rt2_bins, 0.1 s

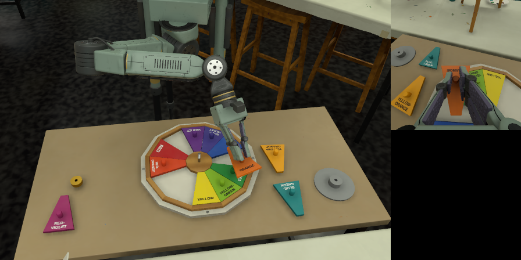R 664 252 111, 60 40 -69, 55 -84 0, 15. Base. Camera 1287 205 830, -69 -9 -72, -14 99 0

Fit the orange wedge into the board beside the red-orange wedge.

0 132 120 128 128 127 114 238 128 128 128
